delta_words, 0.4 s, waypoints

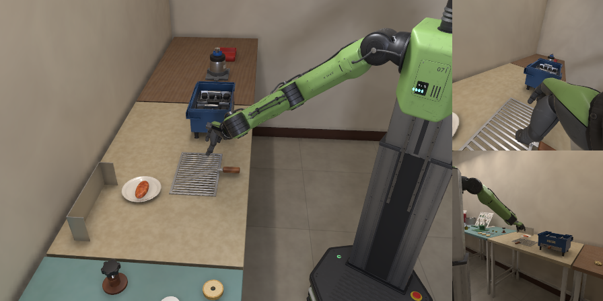R -73 801 1176, -42 91 8, -7 -12 99, 41, tips 15 10 124, 15 87 125, 6 44 74, -10 40 66. Base. Camera 945, 0 57 82, 100 1 0

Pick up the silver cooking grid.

R right 55 down 58 away 11 tipnear 2 cw 5 tipleft 2 close 11t500506500i500491500m500500500r500500499
